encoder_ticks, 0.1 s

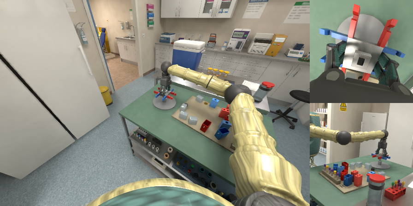R joints 88 41 95 81 89 94 -4, 875 -259 113, -2 0 -100, 69 -72 -1, 80. Torso joints 638. Base. Head -12 40. Camera 135 -18 636, 75 -15 -64, -20 -98 0
3053,2516,3128,2969,3056,3122,2000,80,638,0,0,2048,1917,2501

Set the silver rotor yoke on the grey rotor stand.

3032,2516,3145,2971,3041,3123,1997,72,642,0,0,2048,1918,2500
